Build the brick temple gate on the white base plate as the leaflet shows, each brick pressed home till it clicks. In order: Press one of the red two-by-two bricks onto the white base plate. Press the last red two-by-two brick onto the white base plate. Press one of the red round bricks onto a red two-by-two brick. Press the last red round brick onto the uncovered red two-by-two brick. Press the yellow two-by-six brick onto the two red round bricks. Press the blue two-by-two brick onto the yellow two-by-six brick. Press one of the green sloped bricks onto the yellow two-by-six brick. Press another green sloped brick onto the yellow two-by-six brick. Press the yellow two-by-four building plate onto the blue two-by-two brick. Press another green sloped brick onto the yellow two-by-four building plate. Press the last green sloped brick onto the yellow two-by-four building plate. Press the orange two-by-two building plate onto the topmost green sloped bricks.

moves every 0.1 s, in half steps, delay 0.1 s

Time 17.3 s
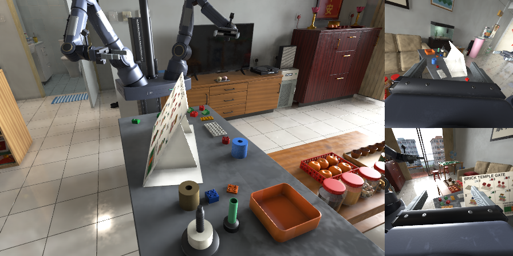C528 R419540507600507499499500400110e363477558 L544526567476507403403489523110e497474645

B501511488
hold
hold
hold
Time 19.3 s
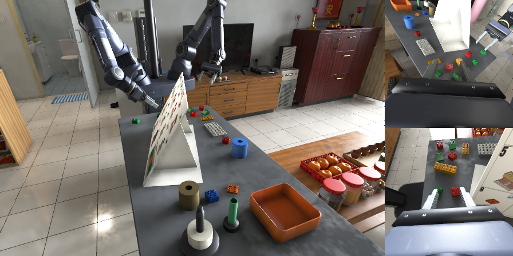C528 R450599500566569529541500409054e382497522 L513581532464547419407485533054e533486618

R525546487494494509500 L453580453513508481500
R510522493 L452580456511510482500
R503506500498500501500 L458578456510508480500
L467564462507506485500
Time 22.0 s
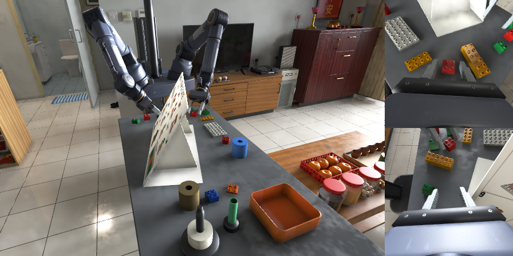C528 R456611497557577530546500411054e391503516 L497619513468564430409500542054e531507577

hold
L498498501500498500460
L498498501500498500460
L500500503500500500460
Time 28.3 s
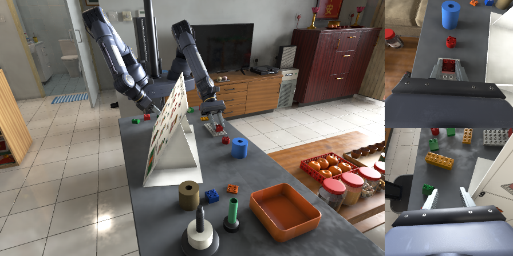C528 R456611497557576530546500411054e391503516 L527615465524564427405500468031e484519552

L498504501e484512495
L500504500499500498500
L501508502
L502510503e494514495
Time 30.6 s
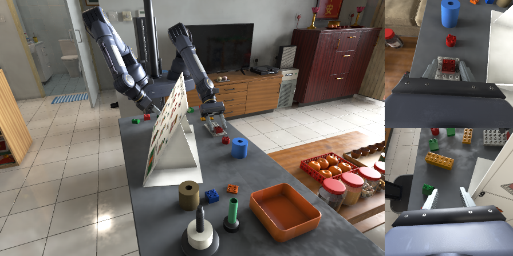C528 R456611497557576530546500411054e391503516 L527617465525564427405500468054e479522550

R477474502 L492448509500506500500
R449472488 L471446524501518502500
R427478472 L448462541504530502500
R421480457 L438472548504534502500
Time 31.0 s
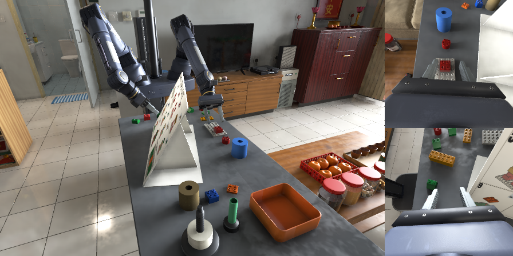C528 R448606495557577530546500411054e388500519 L522607468517565426403500477054e482513555

R425480446 L435478550503538500500
R439480434 L434482551504538499500e517460530
R456480423 L435484550506538501500e517464530
R470480415 L435486550506538501500e519468529
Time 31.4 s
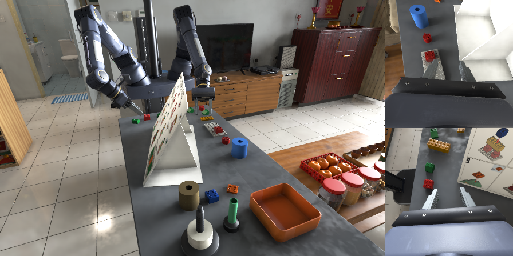C528 R433601481557576530546500411054e382501519 L508603479497567426400501505054e486502562

R479482421 L435488550504538499500
R485486436 L433488547503538500500
R491490454 L432490545504538499500
R496494478 L431494541504538499500
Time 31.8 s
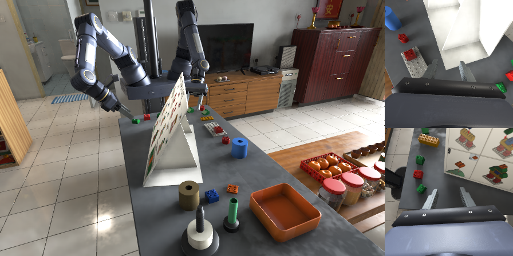C528 R429598467557576530547500412054e383509513 L496600488479569431404501529054e489495569

L428498541504540499500
R501498502 L429500535504538499500e487498502
L429504532504536499500e480502497
L425506530503538498500e478504494
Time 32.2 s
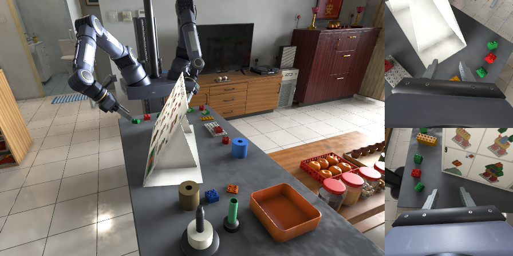C528 R428598463557576530546500411054e383511512 L478600497460572443418500558054e488492571

L425508526503538498500
L425510523503538498500
L425512520503538498500
L424514521503538498500
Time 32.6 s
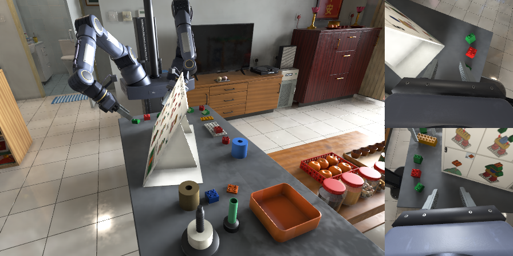C528 R428598463557576530546500411054e383511512 L462602502447574458438500578054e483494570

L421514521502538496500
L424518519500536497500e458524484
L426522517500534497500
L439524512502526499500
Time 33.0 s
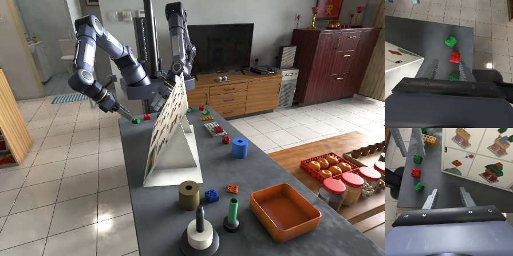C528 R428598463557576530546500411054e383511512 L445606506440576475462500593054e475498567

L454524509502516499500
L476514505500508500500
hold
L501498502
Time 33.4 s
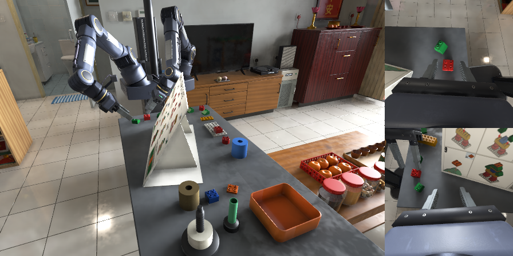C528 R428598463557576530546500411054e383511512 L436610507438577483473500596054e470502564

hold
hold
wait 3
L497518500
L493536498
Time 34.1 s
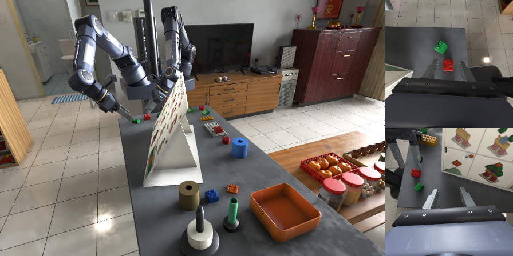C528 R428598463557576530546500411054e383511512 L436611507438576483473500596054e470502564

R501498502 L492540499
L494532502
L497518502
hold
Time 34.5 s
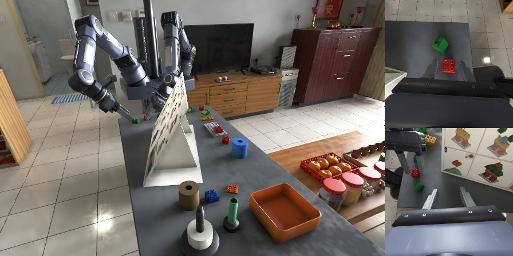C528 R428598463557576530546500411054e384511512 L435619506438576483473500596054e470508560

hold
L501496502499500498460
L501498502499500498460
L501498502500500500460
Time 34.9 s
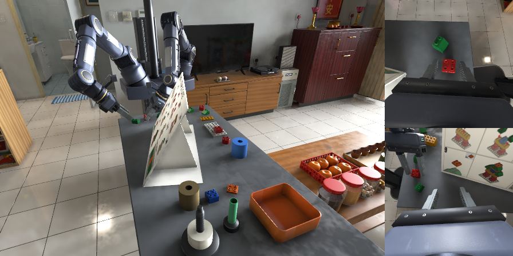C528 R428598463557576530546500411054e384511512 L435619506438577482473500596054e470508559

hold
L501498502500500500461
hold
hold
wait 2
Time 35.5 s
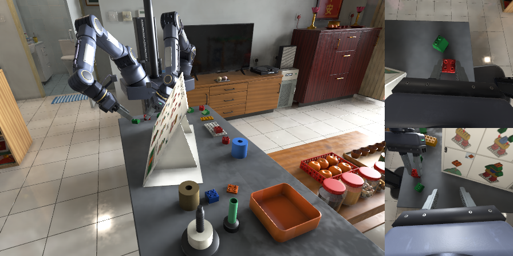C528 R428598463557576530546500411054e384511512 L435619506438577483473500596031e470508559

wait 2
L502472503500498500500
L510446500500494500500e496466525
L530446497500482500500e504460529
L552462494500470500500e518466524
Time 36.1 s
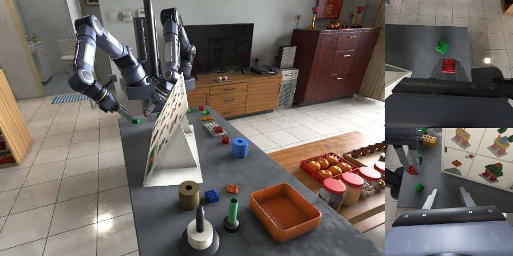C528 R428598463557576530546500411054e384511512 L436612506439577480469500595031e469504562

L563470491500464500500e525470521
L564478490500464500500e525474517
L563482491500464500500e522478516
L564482490500462500500e520480517
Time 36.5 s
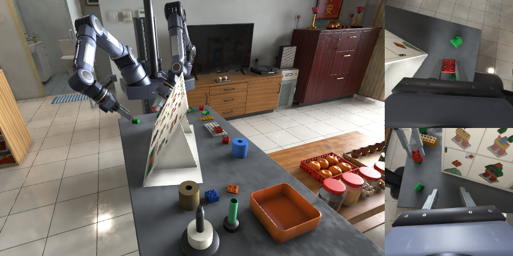C528 R428598463557576530546500411054e384511512 L449606503446577465445500584031e474497567

L566484491500462500500e519482516
L564486493500464500500e517484513
L564488493499464498500e514488512
L567490493499462498500e513490511
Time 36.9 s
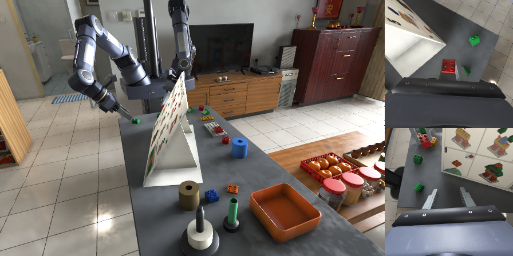C528 R428598463557576530546500411054e384511512 L464603501458577452424499565031e478493571

L567494493500462500500e510494507
L565496494500464500500e507498502
L567500493499462498500
L567502493499462498500
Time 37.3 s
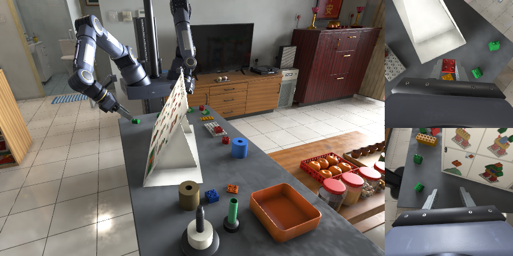C528 R428598463557576530546500411054e384511512 L478602499474577442409500541031e481491573

L565506494500464500500
L568506495500464500500
L566508496500464500500
L566512496499462498500
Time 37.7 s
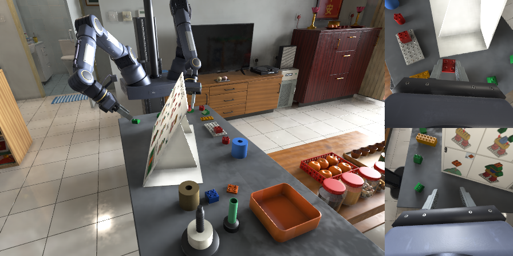C528 R428598463557576530546500411054e383511512 L493604497491577437401500514031e481492572

L568514495499462498500
L565514494499462498500
L565518494500464500500
L564520493500466500500
